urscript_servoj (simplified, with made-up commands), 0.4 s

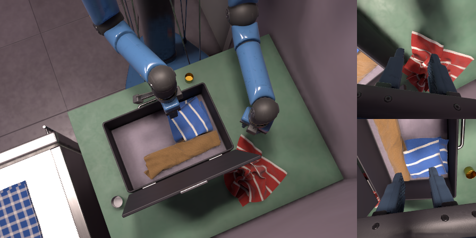R joints -16 -6 123 0 -109 -76, 400 -128 257, 14 3 -99, -99 -2 -14, 40. L joints -12 19 78 -2 -96 -37, 548 123 174, 3 3 -100, 76 65 4, 40. Torso joints 844. Base. Camera 674 -210 1339, -21 8 -97, 37 93 0
right: servoj([-0.2712, -0.0984, 2.1528, -0.0046, -1.9089, -1.3195])
right: rq_move(148)
left: servoj([-0.2117, 0.3285, 1.3620, -0.0329, -1.6684, -0.6530])
left: rq_move(147)
set_torso([0.844])
set_base([0.000, 0.000, 0.0000])

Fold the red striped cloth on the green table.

left: servoj([-0.2141, 0.3850, 1.1797, -0.0282, -1.5501, -0.5560])
set_base([0.000, 0.000, 0.0001])
